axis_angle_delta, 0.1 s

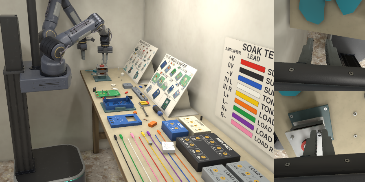R 475 203 127, 0 0 -100, 98 -20 0, 9. L 342 381 123, 2 0 -100, 2 -100 0, 23. Base. Camera -75 -1843 646, 35 87 -34, 93 -36 3

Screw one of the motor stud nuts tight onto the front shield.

right position: 0.1 0.0 -0.7; rotation: 0.39 -0.92 -0.04 0.1; gripper: 0.0
left position: 0.0 0.0 0.0
base: 0.0 0.0 0.0
